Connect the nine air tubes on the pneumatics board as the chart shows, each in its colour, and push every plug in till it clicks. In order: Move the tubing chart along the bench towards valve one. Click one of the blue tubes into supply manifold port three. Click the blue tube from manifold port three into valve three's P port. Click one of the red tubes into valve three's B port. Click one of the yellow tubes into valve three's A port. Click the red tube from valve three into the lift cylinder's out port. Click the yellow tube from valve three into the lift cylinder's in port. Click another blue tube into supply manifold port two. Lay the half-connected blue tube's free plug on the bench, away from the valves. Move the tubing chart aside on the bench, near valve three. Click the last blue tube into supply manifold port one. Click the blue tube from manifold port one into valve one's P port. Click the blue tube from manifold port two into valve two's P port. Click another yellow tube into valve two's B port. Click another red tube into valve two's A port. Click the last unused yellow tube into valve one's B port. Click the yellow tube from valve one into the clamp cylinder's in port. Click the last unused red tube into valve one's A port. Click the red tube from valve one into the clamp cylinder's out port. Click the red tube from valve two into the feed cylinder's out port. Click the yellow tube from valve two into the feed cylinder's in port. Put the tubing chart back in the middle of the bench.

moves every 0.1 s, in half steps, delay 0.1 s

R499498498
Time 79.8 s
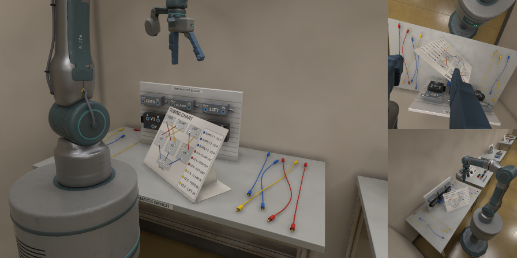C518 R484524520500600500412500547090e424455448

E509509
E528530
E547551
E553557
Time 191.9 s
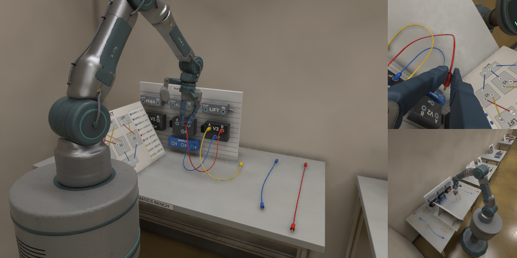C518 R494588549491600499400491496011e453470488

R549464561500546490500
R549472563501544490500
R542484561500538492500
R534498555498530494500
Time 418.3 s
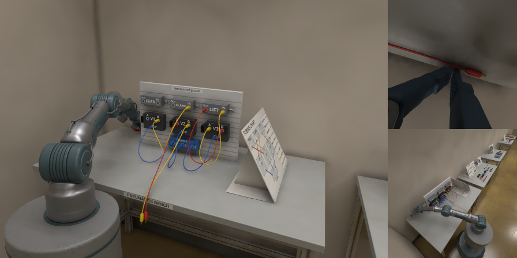C518 R427643692526573563407500537004e406573558

R486494454
R480494441
R481496437
R481498437
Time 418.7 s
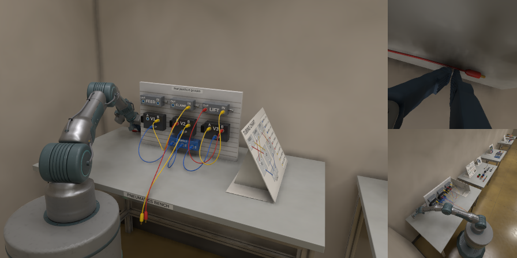C518 R423643681526573563407500537004e404557553

R482496436
R484496435
R486498434
R488498434
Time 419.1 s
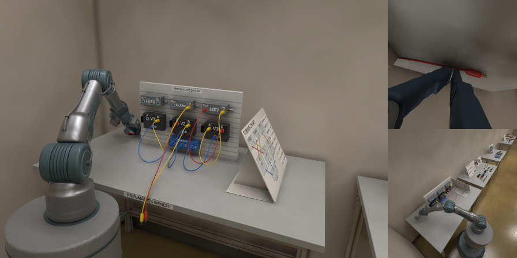C518 R420642668526573564407500537004e402544546

R490498433
R493498434
R493498434
R494498433
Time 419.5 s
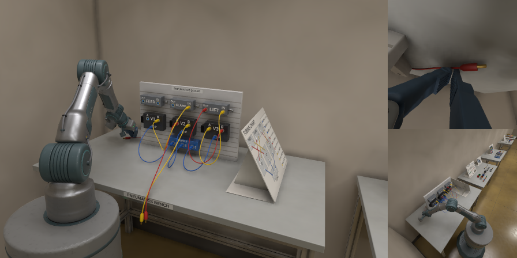C518 R418642654526573564407500537004e401534540

R494498433
R497500441
R499500451498500501500
R501502470
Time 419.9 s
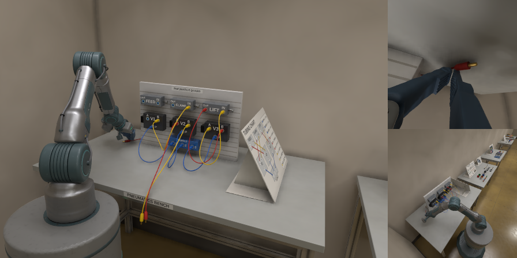C518 R417642642525573564407500537004e401527534

hold
hold
hold
hold
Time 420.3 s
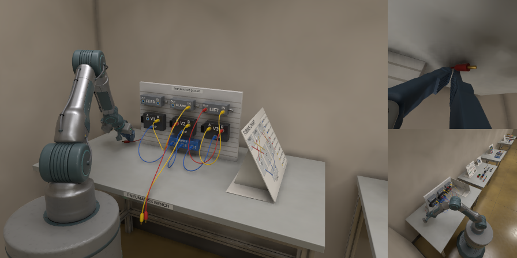C518 R417642641525573563407500537004e401527534

R487498484500504500500
R473498470500510500500
R461498460500512500500
R458498455500514500500
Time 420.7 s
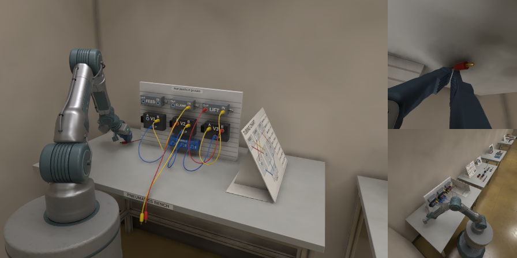C518 R413642637528573562409500542004e398526533

R457500452500514500500
R456500453500514500500
R457498455498514501500
R456498456498514501500
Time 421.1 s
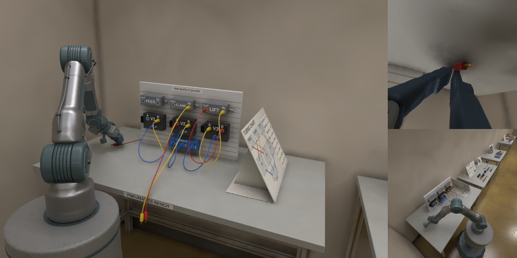C518 R402642626535573559415500552004e389522528

R460500459498514501500
R467498464500512500500
R481498479
hold
